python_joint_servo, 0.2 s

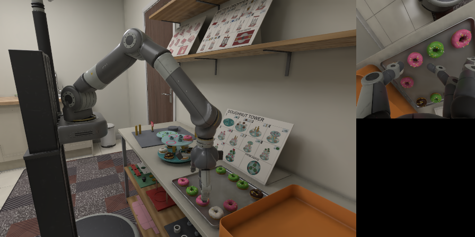R joints 43 50 -15 87 2 53 -140, 425 -498 826, 0 0 -100, 48 88 0, 57, tips 0 -41 176, 30 122 159, 0 39 178, -30 125 157. Torso joints 740. Base. Camera 52 -991 1246, 46 85 -24, 88 -48 0
arm.servo_j([0.755, 0.865, -0.263, 1.526, 0.038, 0.918, -2.439])
arm.gripper.move(0.057)
arm.move_thumb(0.000, -0.041, 0.176)
arm.move_index(0.030, 0.122, 0.159)
arm.move_middle(0.000, 0.039, 0.178)
arm.move_ring(-0.030, 0.125, 0.157)
torso.move(0.740)
base.move(0.000, 0.000, 0.000)

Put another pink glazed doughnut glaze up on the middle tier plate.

arm.servo_j([0.760, 0.883, -0.257, 1.524, 0.046, 0.897, -2.435])
arm.gripper.move(0.058)
arm.move_thumb(0.000, -0.041, 0.175)
arm.move_index(0.030, 0.126, 0.156)
